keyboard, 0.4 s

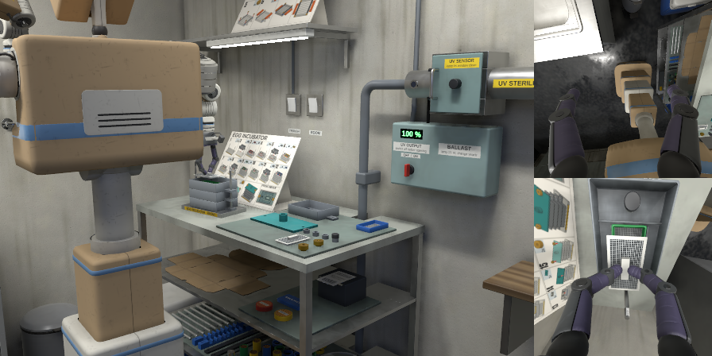R -226 311 1897, 0 100 0, -66 0 -75, 7, tips 0 -9 146, 0 14 146. L -746 60 1551, 0 100 1, 82 0 58, 126, tips 0 75 146, 0 -74 147. Base. Camera 458, 0 18 98, 100 1 0

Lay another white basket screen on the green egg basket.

R> d7 f6 s13 i1 l1 x7
